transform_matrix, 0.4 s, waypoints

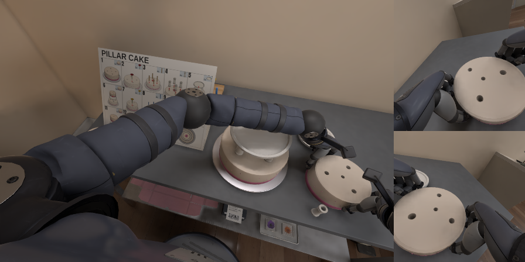R 453 -330 36, 16 19 -97, 74 -67 0, 44, tips 11 7 124, 13 88 125, 6 44 74, -10 40 66, -22 39 60. L 546 -223 38, -17 -19 -97, -75 66 0, 44, tips 12 -7 124, 13 -88 125, 6 -44 74, -10 -40 66, -21 -39 60. Base. Head 25 53. Camera 117 31 585, 55 26 -80, 42 -91 0
right matrix: 0.647 0.745 0.162 0.453 0.721 -0.668 0.186 -0.330 0.247 -0.004 -0.969 0.036; gripper: 0.044; thumb: 0.011 0.007 0.124; index: 0.013 0.088 0.125; middle: 0.006 0.044 0.074; ring: -0.010 0.040 0.066; little: -0.022 0.039 0.060
left matrix: -0.634 -0.755 -0.170 0.546 -0.730 0.656 -0.192 -0.223 0.256 0.002 -0.967 0.038; gripper: 0.044; thumb: 0.012 -0.007 0.124; index: 0.013 -0.088 0.125; middle: 0.006 -0.044 0.074; ring: -0.010 -0.040 0.066; little: -0.021 -0.039 0.060
base: 0.000 0.000 0.000
head: 0.437 0.923

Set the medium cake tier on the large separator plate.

right matrix: 0.638 0.752 0.169 0.457 0.726 -0.660 0.193 -0.326 0.257 -0.001 -0.966 0.043; gripper: 0.042; thumb: 0.016 0.008 0.124; index: 0.016 0.085 0.126; little: -0.021 0.039 0.060
left matrix: -0.639 -0.749 -0.176 0.542 -0.723 0.662 -0.197 -0.229 0.264 0.002 -0.964 0.044; gripper: 0.029; thumb: 0.015 -0.009 0.124; index: 0.016 -0.084 0.125; middle: 0.006 -0.044 0.072; ring: -0.010 -0.040 0.064; little: -0.021 -0.040 0.057
